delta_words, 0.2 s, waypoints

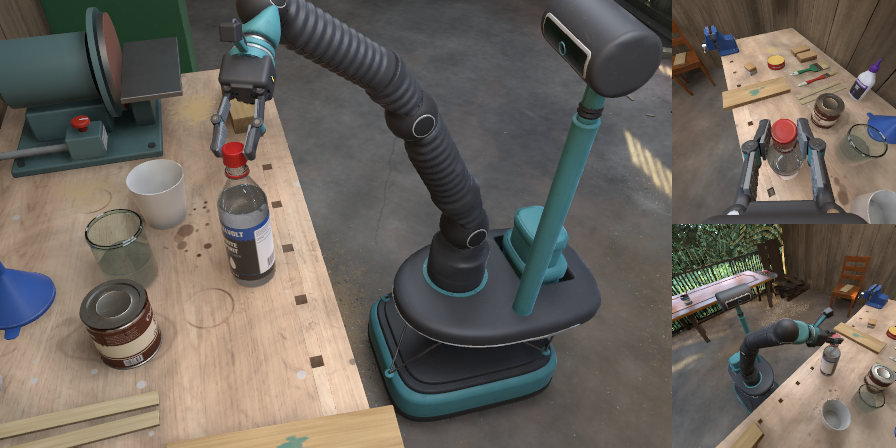R -147 469 650, -14 49 -86, -99 -1 15, 33. Camera 1609, -1 69 72, 100 1 0

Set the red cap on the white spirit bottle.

R left 1 down 3 near 1 tipaway 2 tipright 1 close 33
